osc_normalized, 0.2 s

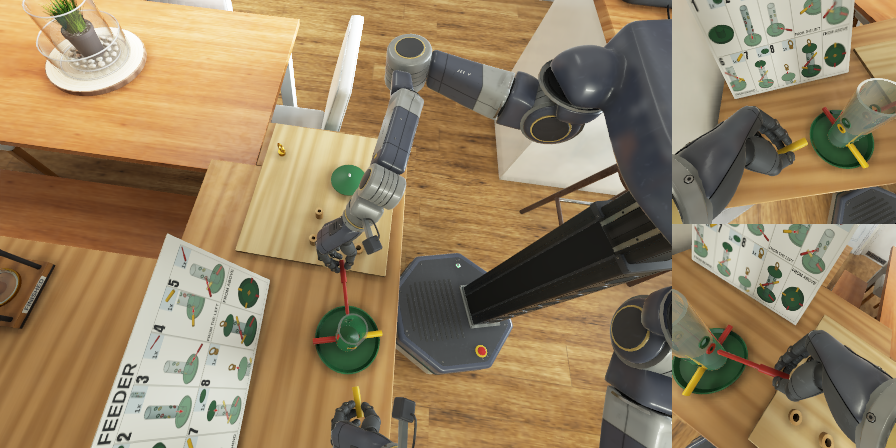R 507 -17 113, -18 32 -93, 98 -5 -21, 8, tips 15 32 124, 22 55 126, 4 57 126, -13 49 121, -27 51 109. L 506 269 129, -21 -38 -90, -98 4 21, 8, tips 15 -34 124, 20 -58 125, 4 -57 125, -13 -52 121, -28 -54 109. Base. Camera 560 207 829, -7 -42 -91, -99 10 3

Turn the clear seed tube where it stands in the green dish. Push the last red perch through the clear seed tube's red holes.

[0.008, 0.032, -0.004, 0.000, 0.000, 0.000, 1.00, 0.000, 0.000, 0.000, 0.000, 0.000, 0.000, 0.000, 0.000, 0.000, 0.000, 0.000, 0.000, 0.000, 0.000, 0.000, 0.000, 0.000, 0.000, 0.000, 0.000, 0.000, 1.00, 0.000, 0.000, 0.000, 0.000, 0.000, 0.000, 0.000, 0.000, 0.000, 0.000, 0.000, 0.000, 0.000, 0.000, 0.000, 0.000, 0.000, 0.000]
